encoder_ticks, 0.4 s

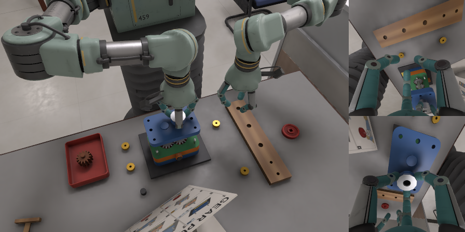R joints 103 20 -99 105 -111 101 68, 451 -44 175, 0 -2 -100, -96 26 0, 35, tips 0 -26 145, 22 13 145, -22 13 145. L joints 94 36 -89 113 -123 112 53, 449 140 159, 0 0 -100, 98 20 0, 37, tips 0 27 147, 23 -13 147, -22 -13 147. Torso joints 322. Base. Camera 864 -162 763, -57 15 -80, 31 95 -5
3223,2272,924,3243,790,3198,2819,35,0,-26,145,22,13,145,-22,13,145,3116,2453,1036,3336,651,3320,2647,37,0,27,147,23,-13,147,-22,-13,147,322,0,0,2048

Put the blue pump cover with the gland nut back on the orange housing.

3216,2266,917,3234,791,3199,2810,21,0,4,129,-12,-9,119,13,-10,119,3116,2453,1036,3337,651,3320,2647,36,0,27,147,22,-13,147,-22,-12,146,322,0,0,2048
